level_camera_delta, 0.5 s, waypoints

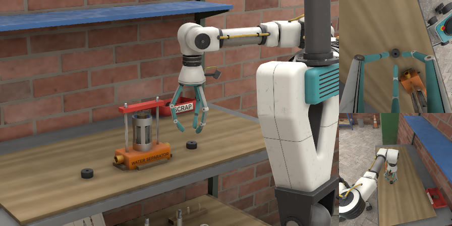R 68 557 1707, 0 100 -1, -37 -1 -93, 44, tips 0 -29 200, 25 14 200, -25 14 200. Base. Camera 637, 0 29 96, 100 1 0

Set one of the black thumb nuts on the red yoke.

R501554500500497500501t500500500i500500500m500500500 B500500500
